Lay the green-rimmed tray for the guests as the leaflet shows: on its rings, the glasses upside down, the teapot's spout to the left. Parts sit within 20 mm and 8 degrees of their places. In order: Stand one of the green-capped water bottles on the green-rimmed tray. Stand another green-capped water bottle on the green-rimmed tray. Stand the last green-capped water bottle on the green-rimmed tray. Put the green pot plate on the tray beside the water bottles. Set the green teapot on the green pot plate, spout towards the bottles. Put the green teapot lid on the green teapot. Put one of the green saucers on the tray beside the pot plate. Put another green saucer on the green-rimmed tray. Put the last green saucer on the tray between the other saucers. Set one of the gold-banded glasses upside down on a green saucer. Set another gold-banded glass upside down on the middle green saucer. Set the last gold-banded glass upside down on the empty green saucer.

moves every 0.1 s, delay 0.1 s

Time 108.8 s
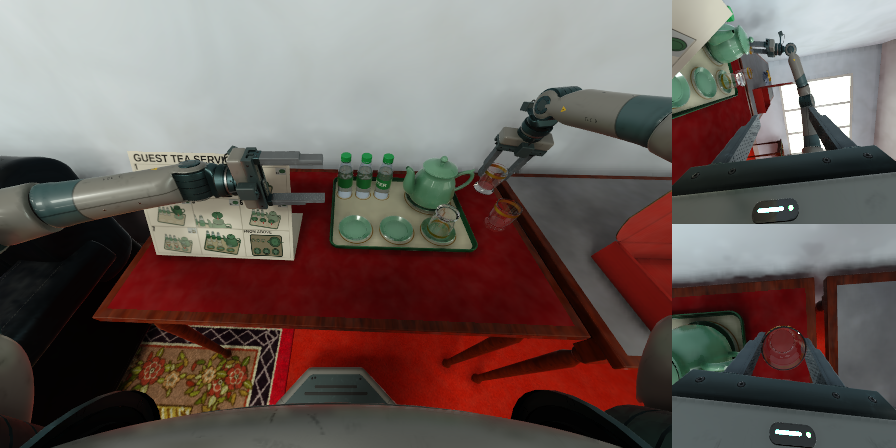C550 R638621408500598521597505476069e637538309 L495575342600500502500400500090e357564295 E500550

R481424492503497521500
R476424488503497521500e507481487
R467428483503497522500e510484484
R460433478503497522500e513484480
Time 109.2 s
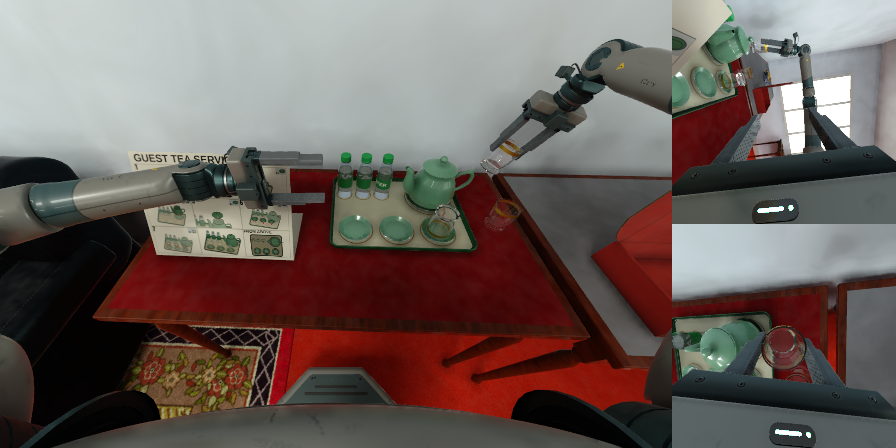C550 R632597406477594524594528480069e640533305 L495575342600500502500400500090e356564295 E500550

R449444472503497522500e519493474
R442457466503497522500e523499470
R435472462503496522500
R431484459503496522500
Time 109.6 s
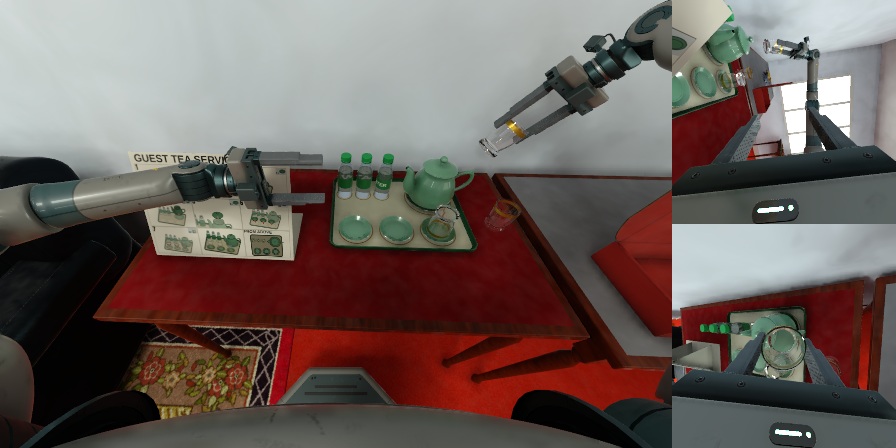C550 R618578399455585526585550484069e647529296 L495575342600500501500400500090e357564295 E500550

R429493458502496522500
R429499457502497522500
R429500457502497522500
R430501457502497523500
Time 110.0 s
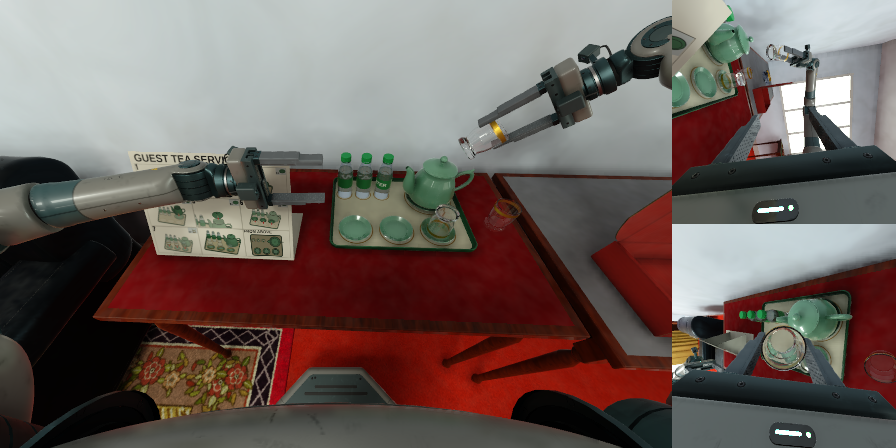C550 R596574386435571526571569489069e655534284 L495575342600500501500400500090e357564295 E500550

R430501457502496523500e513521477
R430501457502496523500
R430501457502497522500
R431501457502497522500
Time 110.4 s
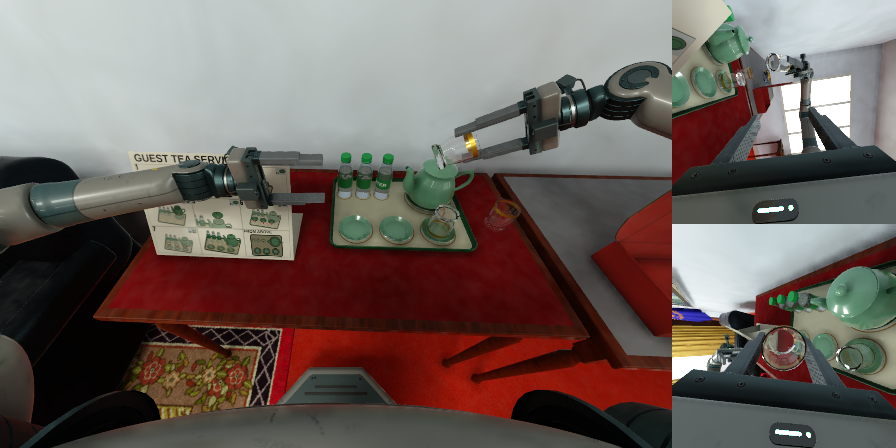C550 R574575373419552525552585493069e660541276 L495575342600500501500400500090e357564295 E500550

R431500457502497522500
R432500457502497522500
R432500458502497522500
R432500459502497522500
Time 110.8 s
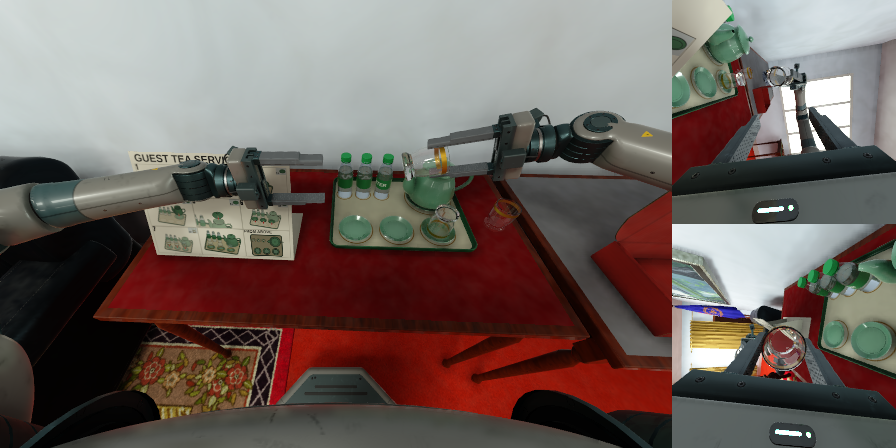C550 R552575359408531523531595497069e662549273 L495575342600500501500400500090e357564295 E500550

R432500463502497522500
R433500467502497520500 L501499499
R440500477501498515500e482540529 L510499499
R450500486 L521499499
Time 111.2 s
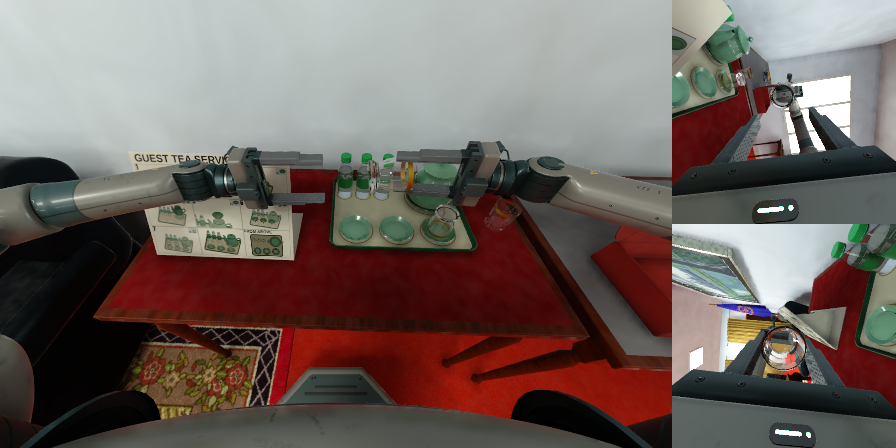C550 R531575347402507521508600500069e660560277 L495575342600500502500400500090e357564295 E500550

R468499494 L532499499
R483499497500499501500 L537499499
R495499498 L534499499
L527499498
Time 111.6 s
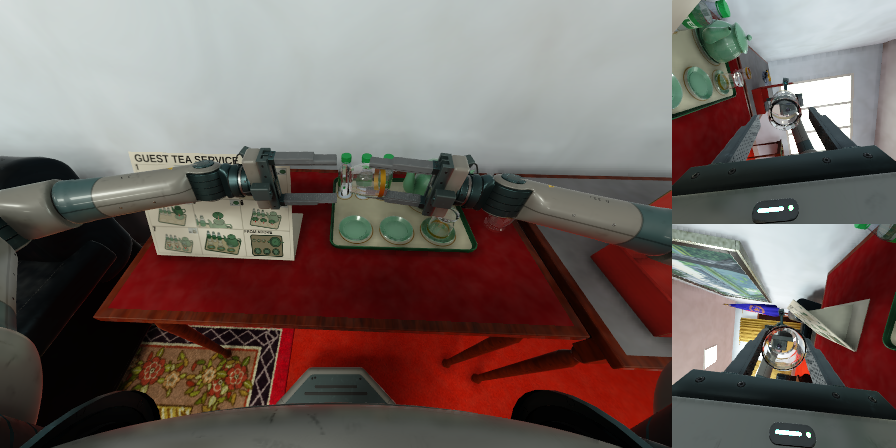C550 R518575344402500519500600500069e655567285 L505575342600500501500400500090e364566303 E500550

L516499498
hold
hold
hold
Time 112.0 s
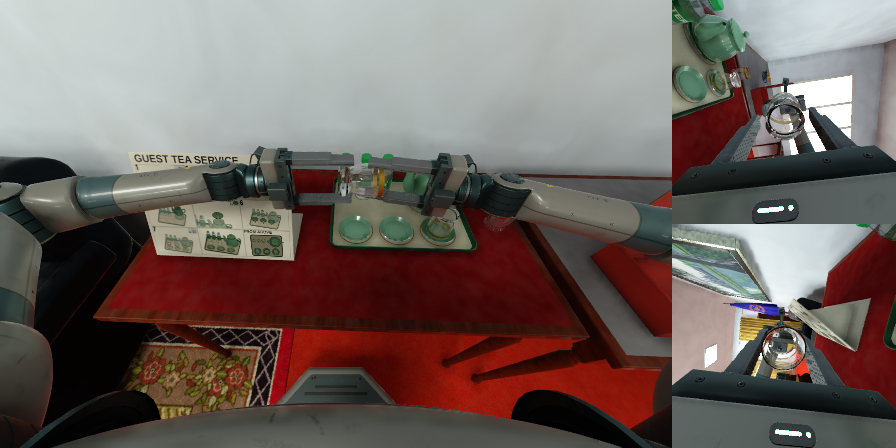C550 R518575344402500519500600500069e655567285 L511575342600500502500400500090e366567306 E500550

hold
L500499499499500500460
L500499499500500500460
L500499499500500500460
L499499499500500500490
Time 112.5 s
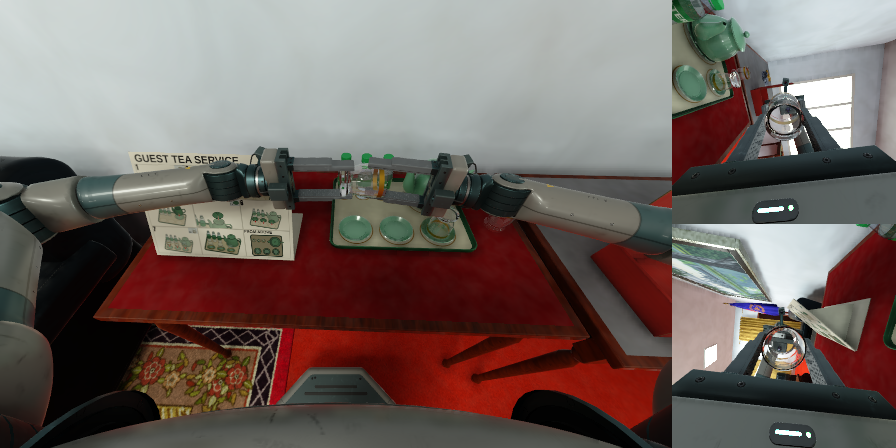C550 R518575344402500519500600500069e655567285 L511575342600500502500400500059e366567306 E500550

R499499499500500500527 L499499499500500500490
L499499499500500500490
hold
hold
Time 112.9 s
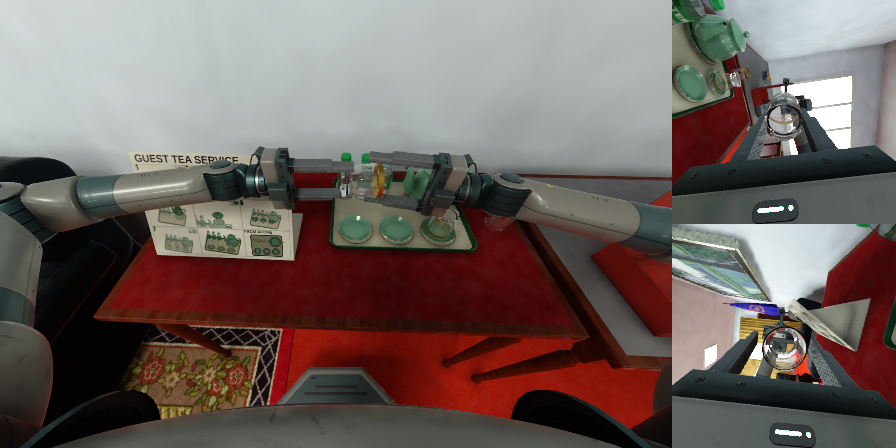C550 R518575344402500519500600500096e655567285 L511575342600500502500400500059e366567306 E500550

R502499499
R513499499
R527499500
R544502504499500496500
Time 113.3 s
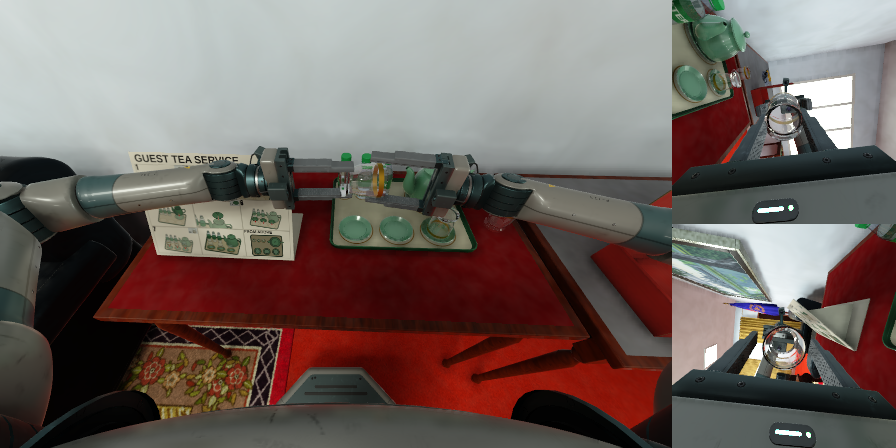C550 R520575344402500519500600500096e656567284 L511575342600500502500400500059e366567306 E500550

R555505509498499490500 L502500499500500501500
R559510521497498483500 L510506502500500507500
R558514532496496477500 L518513506500500515500
R555518542495496474500 L527520511500501523500
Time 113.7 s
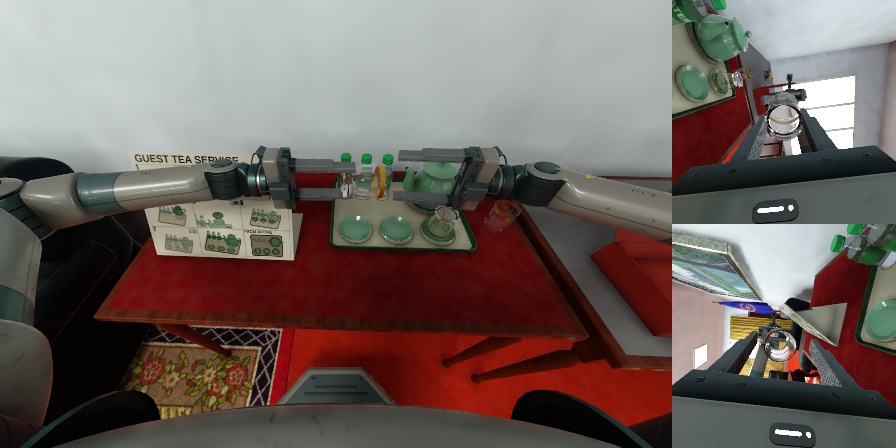C550 R536577348402512518511599498096e661560276 L512576343600504501504400500059e367565307 E500550

R551519545495497473500 L529524514500500528500
R537515534497498479500 L522519512500500523500e539428528
R521508519 Le523461514
L502503502501499506500e506496504
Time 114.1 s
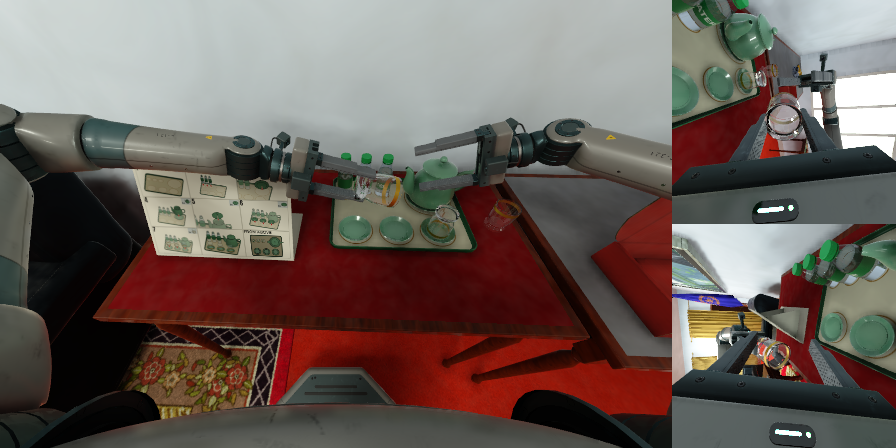C550 R551583361408537513537593495096e659550280 L521584346595530501530405501059e378541317 E500550

hold
Le497516500
Le497520500
L500499499e495524499
